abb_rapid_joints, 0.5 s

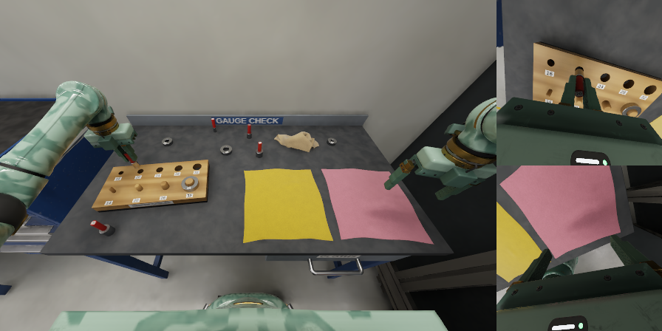R joints 32 81 -20 117 126 -122 87, 379 -432 980, -1 -1 -100, -26 -97 1, 110. L joints 60 46 -36 78 110 -135 75, 540 407 929, -1 0 -100, 16 -99 0, 14. Torso joints 316. Base. Head 0 50. Camera 152 0 1347, 64 0 -77, 0 -100 0
T_ROB_R: MoveAbsJ [32.0,81.0,-19.8,117.1,126.4,-121.7,86.8], vmax, fine, tool0;
T_ROB_R: g_MoveTo 110.0;
T_ROB_L: MoveAbsJ [59.6,46.2,-35.8,78.1,109.5,-135.2,74.7], vmax, fine, tool0;
T_ROB_L: g_MoveTo 14.3;
Set_torso [315.7];
Set_base [0.0,0.0,0.0];
Set_head [-0.1,49.9];

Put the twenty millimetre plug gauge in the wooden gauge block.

T_ROB_R: MoveAbsJ [31.9,81.0,-19.8,117.1,126.3,-121.7,86.7], vmax, fine, tool0;
T_ROB_L: MoveAbsJ [56.9,45.7,-34.9,78.1,106.0,-132.1,72.3], vmax, fine, tool0;
T_ROB_L: g_MoveTo 0.2;
Set_base [0.1,0.1,0.0];
Set_head [-0.1,50.0];
